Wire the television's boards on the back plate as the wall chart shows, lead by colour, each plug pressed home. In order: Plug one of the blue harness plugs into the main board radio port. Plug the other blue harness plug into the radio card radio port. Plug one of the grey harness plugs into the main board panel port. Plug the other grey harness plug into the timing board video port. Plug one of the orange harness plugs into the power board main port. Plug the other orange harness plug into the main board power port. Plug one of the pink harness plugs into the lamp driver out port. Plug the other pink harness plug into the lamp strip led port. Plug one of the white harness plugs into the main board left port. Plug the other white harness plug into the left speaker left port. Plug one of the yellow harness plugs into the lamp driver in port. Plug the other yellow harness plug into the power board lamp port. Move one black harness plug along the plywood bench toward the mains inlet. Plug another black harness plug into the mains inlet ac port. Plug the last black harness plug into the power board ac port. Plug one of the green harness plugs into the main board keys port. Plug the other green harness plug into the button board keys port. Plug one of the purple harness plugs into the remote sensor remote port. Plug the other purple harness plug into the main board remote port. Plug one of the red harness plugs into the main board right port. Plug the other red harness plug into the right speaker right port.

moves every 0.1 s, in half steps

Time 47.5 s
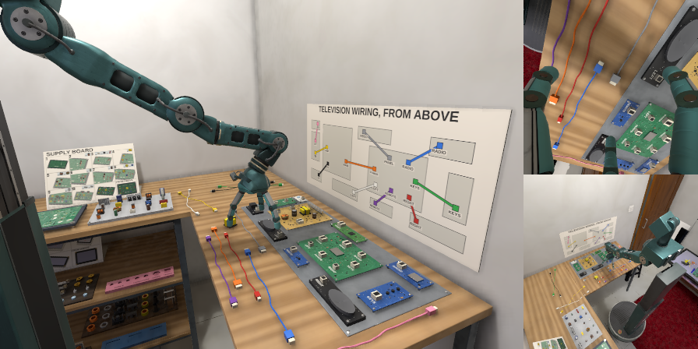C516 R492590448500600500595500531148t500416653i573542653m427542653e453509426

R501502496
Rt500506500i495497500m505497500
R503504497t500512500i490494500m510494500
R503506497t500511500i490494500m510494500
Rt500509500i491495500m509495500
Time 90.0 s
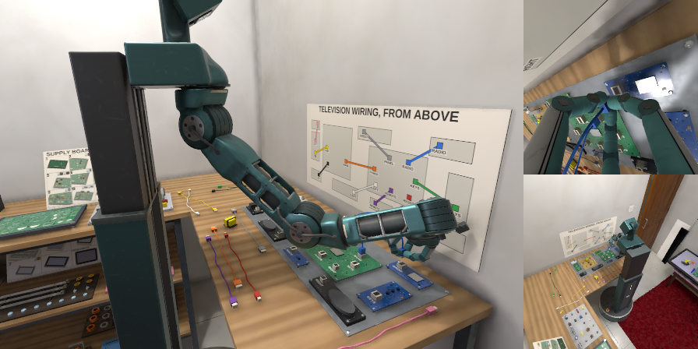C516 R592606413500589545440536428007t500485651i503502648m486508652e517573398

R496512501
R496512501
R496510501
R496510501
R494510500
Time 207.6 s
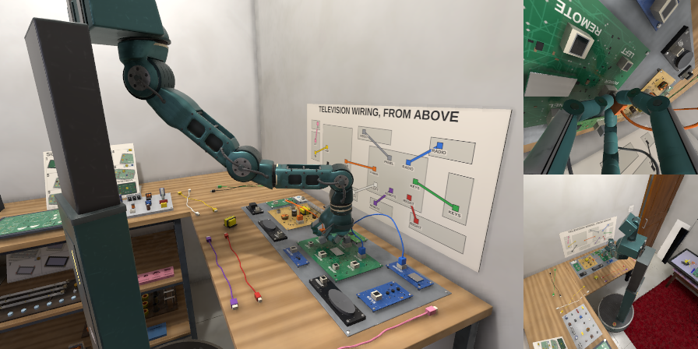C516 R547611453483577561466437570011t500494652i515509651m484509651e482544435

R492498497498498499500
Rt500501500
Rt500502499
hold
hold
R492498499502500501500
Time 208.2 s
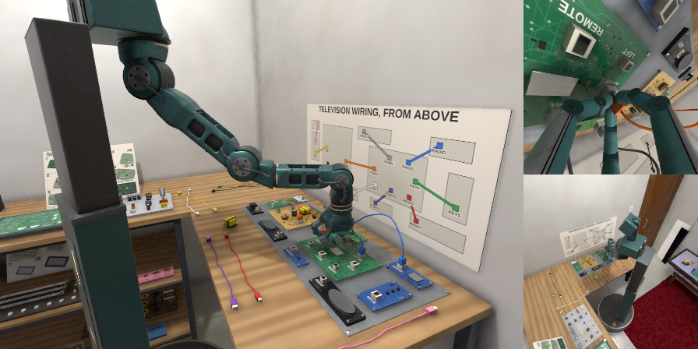C516 R547611453483578561466438570011t500494652i515509651m484509651e482544435

R492498499503498503500
R490498498
R490500498
R487502500
R487502500
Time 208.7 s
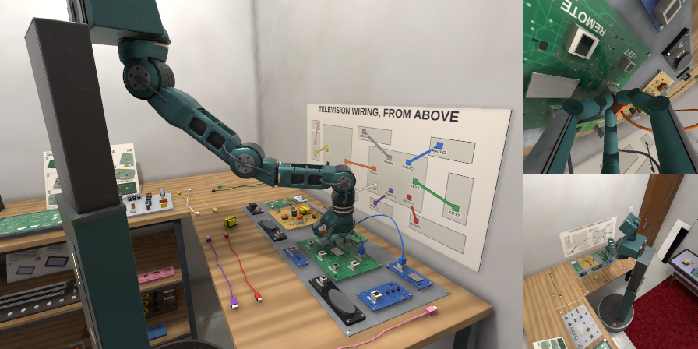C516 R547612453481577561466436569011t500495651i515509651m484509651e484542435

Rt500498501
Rt500494503
Rt500490505
hold
Rt500488506
R487506500t500487506
R487512502498500499500
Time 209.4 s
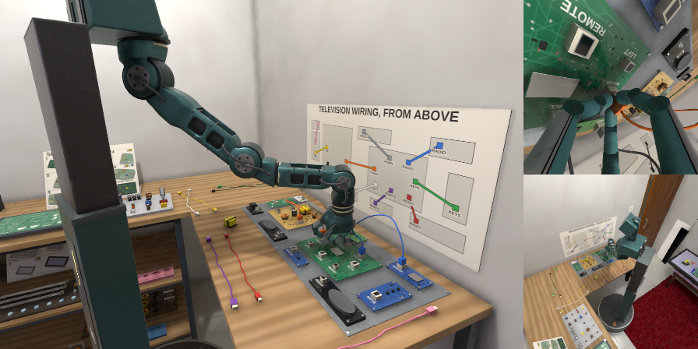C516 R547612453482577561466436569011t500495652i515509651m484509651e484541435

R486514503496500499500
R485516505494500500500t500497500
R485520505t500494501
R485520507496500501500t500491502
R485518507t500486506
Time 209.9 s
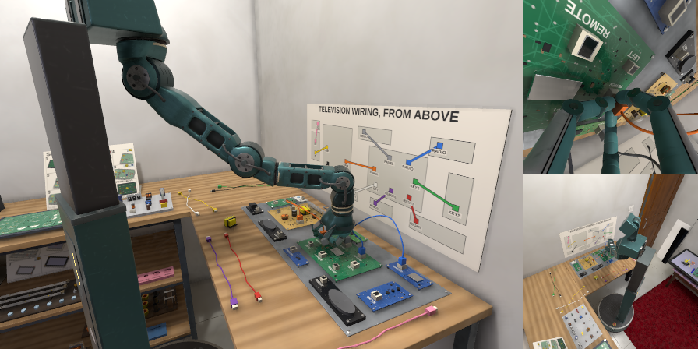C516 R548613453482579559465439571008t500498648i515509651m484509651e484542436

R485520507t500485507
R485520505497502501500t500486507
hold
Rt500494506
R485516507498500499500t500495505
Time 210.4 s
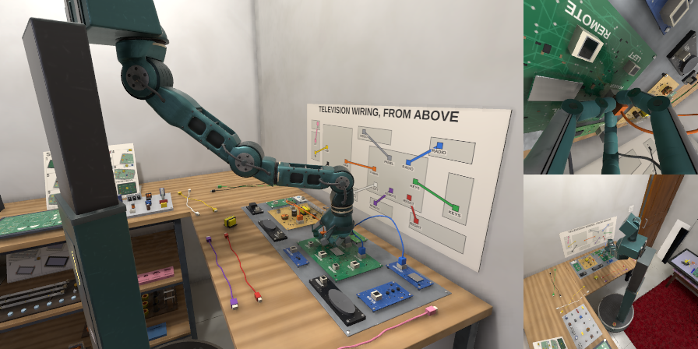C516 R548614453482579559466439572007t500500647i515509651m485509651e484541436

hold
Rt500489506
Rt500485508
Rt500481507i479488488m522487488
R486510503t500474506i504502502m497502502
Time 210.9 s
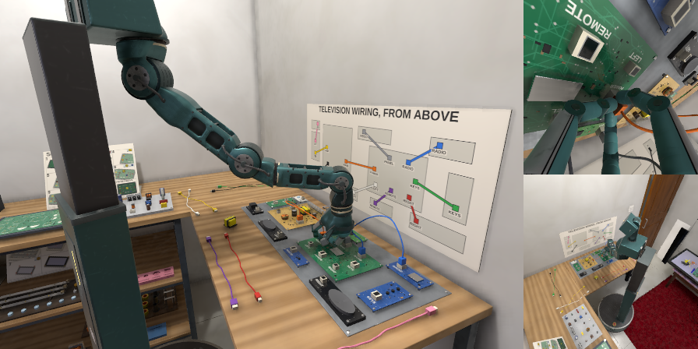C516 R548614453483579558465440572008t500501647i515509651m484509651e484542436

R487504502t500464506i508505502m493504502
R490502498500500500500t500462507i509505502m492505502
R492496497t500475505m493504501
R494492493t500478506i501501500m498501500
R495492492t500478507m501499500
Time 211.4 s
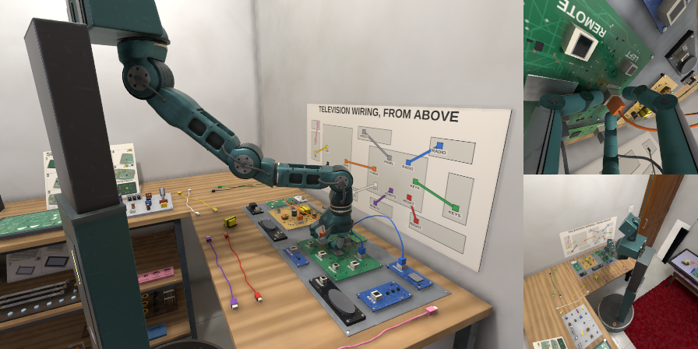C516 R547613454482579558465439572034t500479648i524514653m476514653e483543436

R497490486t500479506i498499499m502499499
R497486478t500480507
R495478466
R486474457
R471470447t500489503
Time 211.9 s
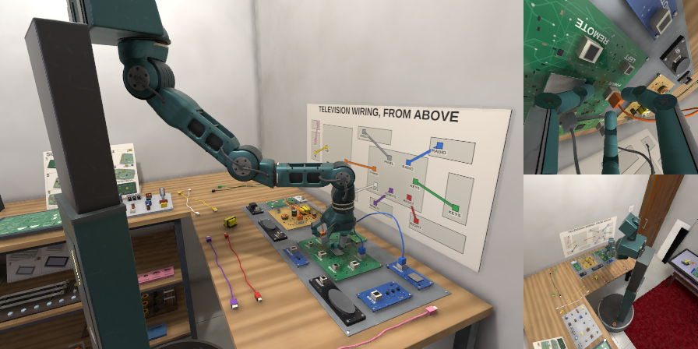C516 R547609448483580558465440572041t500464654i522513652m478513652e482544434

R455468437t500495502
R444458437t500503500
R442450443t500514497
R449446458t500514497
R463444472t500510497
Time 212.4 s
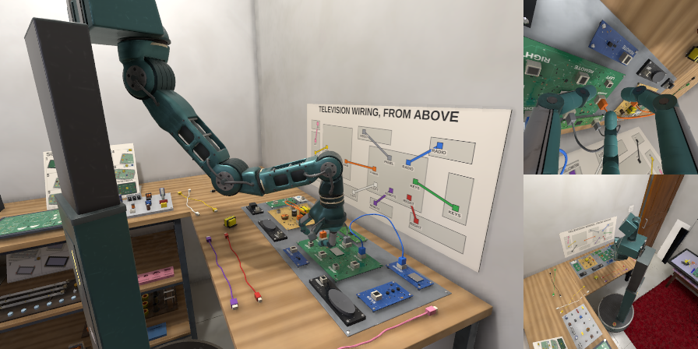C516 R535598435483580558465440572037t500471654i522513652m478513652e472552428

R480442491501496498500
R495442509501492496500
R515444540502484490500t500501500
R534444570499476485500
R542444594497470484500
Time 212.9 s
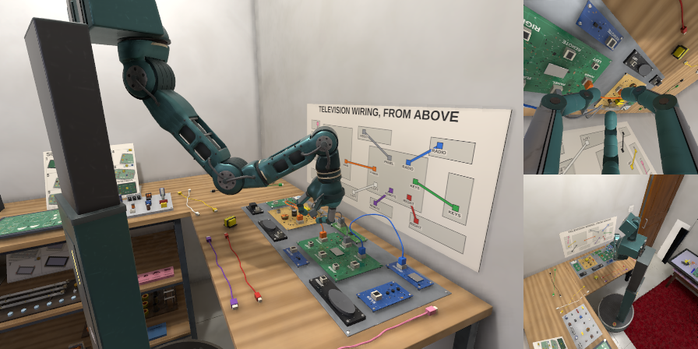C516 R536583441483581556453444568034t500475652i522513652m478513652e474551431

R543444605497470486500
R539446608497472490500
R535452609500474494500
R529464602503478499500
R524476592502484501500
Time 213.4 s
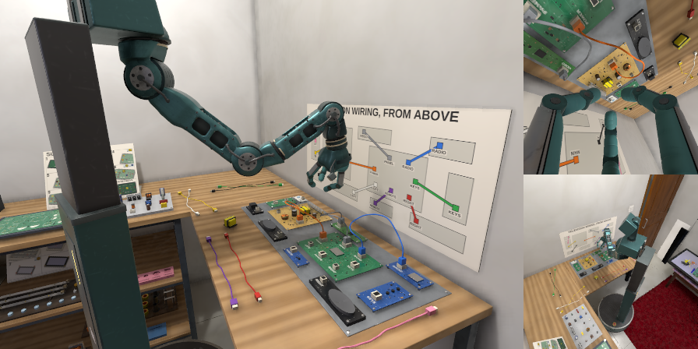C516 R547570469476584549434449555034t500475652i522513652m478513652e485541445

R517486575501488503500
R512492555501490503500
R506496530
R498498510
hold
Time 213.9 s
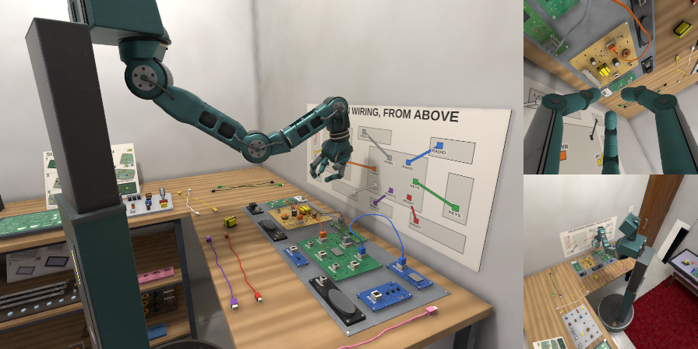C516 R550568482471583547431447550034t500475652i522513652m478513652e489535452

hold
hold
hold
B500500497
R497498497 B500500488
B500500472
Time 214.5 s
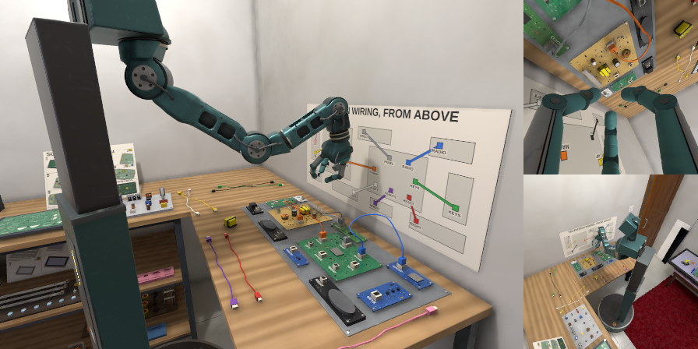C516 R550568480471583548432447551034t500475652i522513652m478513652e489535451

R498498493 B500500455
R499498491 B500500442
R499498491 B500500433
B500500427
R495498496 B500500426
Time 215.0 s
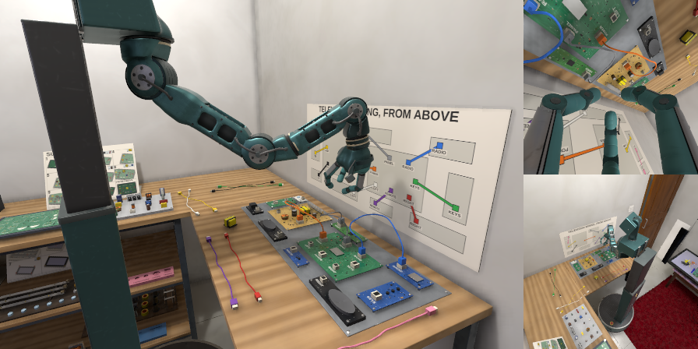C516 R558568449482583553444447564034t500475652i522513652m478513652e492535433

B500500429
B500500437
B500500448
B498500458
B498500473
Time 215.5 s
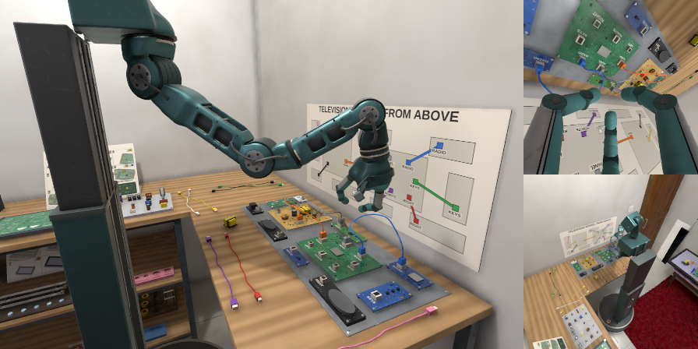C516 R559568418493583555458447574034t500475652i522513652m478513652e491535415

R494496500501500498500 B500500486
R493496502 B504500485
B509500472
B515499456
B520499442
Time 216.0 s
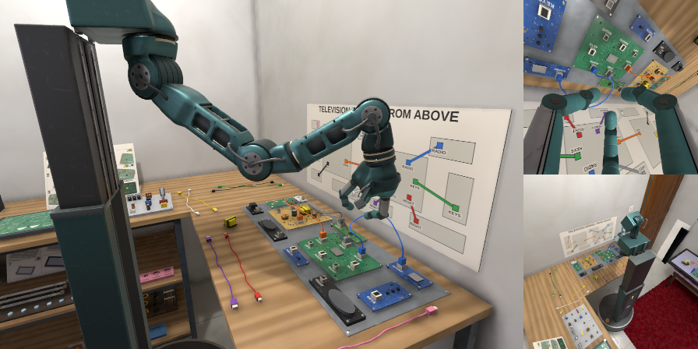C516 R559568406498583556464448577034t500475652i522513652m478513652e492535408

R501504492 B524499433
B526499426
R496502494 B527499422
R492500497 B526499422
B525499425
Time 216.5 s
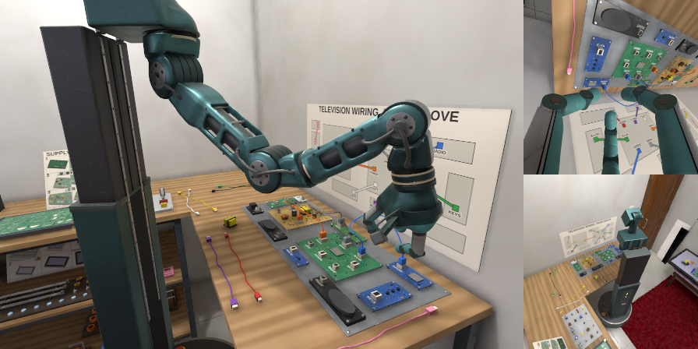C516 R562569369512583555484447584034t500475652i522513652m478513652e497535390

B523499432
B519499443
B514500458
R497498503 B509500474
hold
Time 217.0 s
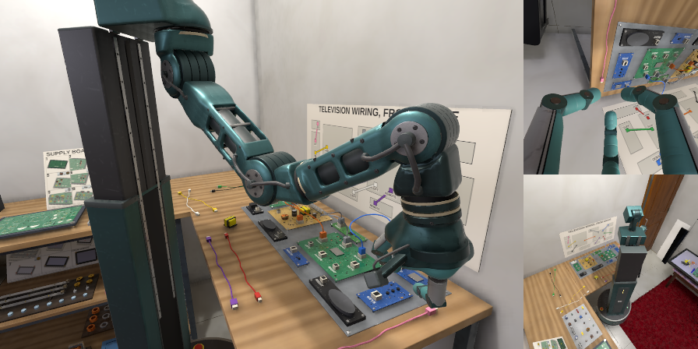C516 R556569344522583552500447585034t500475652i522513652m478513652e496535376

R495496507
hold
hold
hold
hold
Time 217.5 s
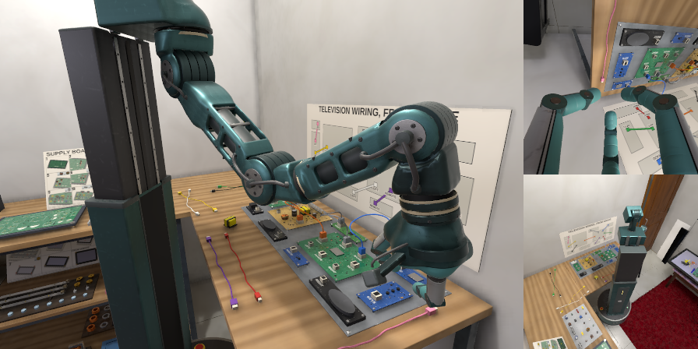C516 R556568345522583551500447585034t500475652i522513652m478513652e496535376

hold
hold
R495498502501502498500
R497500503506508500500
R501502504513516500500
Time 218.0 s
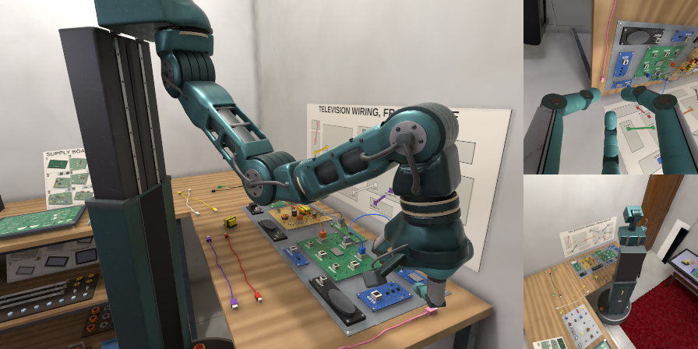C516 R557568345523582552502446584034t500475652i522513652m478513652e496535376

R505504508522526499500
R509506512528532500500
R510508512533540502500
R513506516538544501500
R513506516540548500500
